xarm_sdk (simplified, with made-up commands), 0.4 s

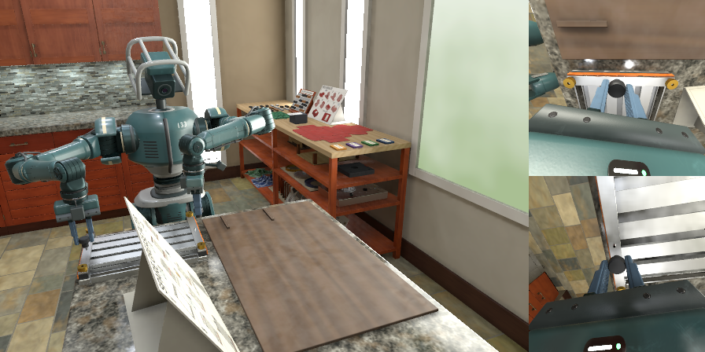R 499 -297 1000, 0 0 -100, -8 100 0, 28. L 477 40 1023, 0 0 -100, 97 -23 0, 28. Base. Camera 1627 -129 1524, -89 31 -33, 33 94 -3
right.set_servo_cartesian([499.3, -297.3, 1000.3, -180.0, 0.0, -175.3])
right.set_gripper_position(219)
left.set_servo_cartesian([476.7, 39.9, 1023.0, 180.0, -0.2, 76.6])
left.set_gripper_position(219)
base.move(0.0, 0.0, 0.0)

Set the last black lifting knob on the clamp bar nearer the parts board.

right.set_servo_cartesian([499.5, -297.2, 1000.4, -180.0, 0.0, -175.3])
right.set_gripper_position(2)
left.set_servo_cartesian([484.0, 2.2, 1002.7, 179.5, 0.0, 79.6])
left.set_gripper_position(1)
base.move(0.0, 0.2, 0.0)
